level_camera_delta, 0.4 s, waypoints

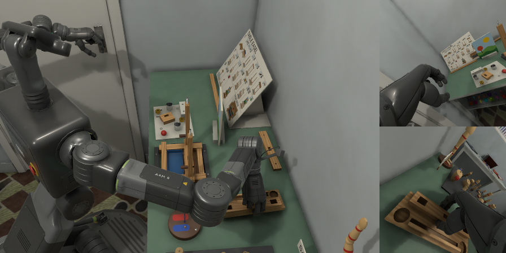R 224 977 592, 0 100 0, 13 0 -99, 26, tips 15 26 124, 23 67 125, 7 67 125, -9 40 61, -21 40 55. L -387 709 1155, 40 91 13, -86 42 -29, 22, tips 15 -28 124, 24 -66 125, 6 -65 125, -10 -40 66, -21 -39 60. Base. Camera 1021, 0 71 71, 100 0 0

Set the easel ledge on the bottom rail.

R500462500500500500485t503527491i498486496m499487495r499500497l500501498 L500500500500500500501t500500500i500500500m500500500r500500500l500500500 B500500500
